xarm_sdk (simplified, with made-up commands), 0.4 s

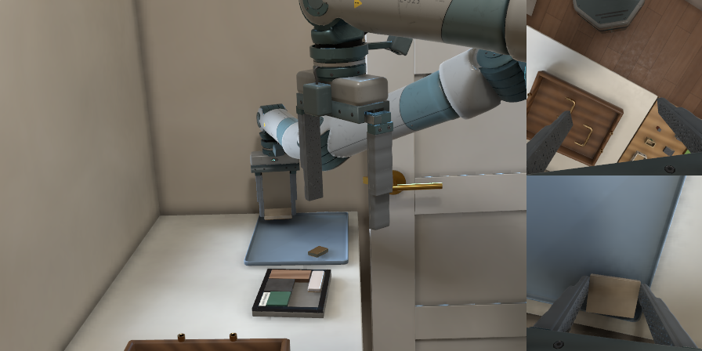R 190 -922 42, 0 -1 -100, 86 -52 1, 74. L 601 -44 398, 0 0 -100, 0 100 0, 128. Base. Camera 1104 654 706, -46 -84 -29, -86 50 -7
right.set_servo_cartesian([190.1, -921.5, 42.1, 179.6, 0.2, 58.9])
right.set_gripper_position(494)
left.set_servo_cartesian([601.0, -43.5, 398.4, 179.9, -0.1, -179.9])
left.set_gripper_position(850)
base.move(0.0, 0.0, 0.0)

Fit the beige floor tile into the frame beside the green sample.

right.set_servo_cartesian([224.7, -851.8, 67.3, 180.0, 0.2, 40.4])
right.set_gripper_position(438)
left.set_servo_cartesian([601.2, -43.2, 398.3, 180.0, 0.0, -179.9])
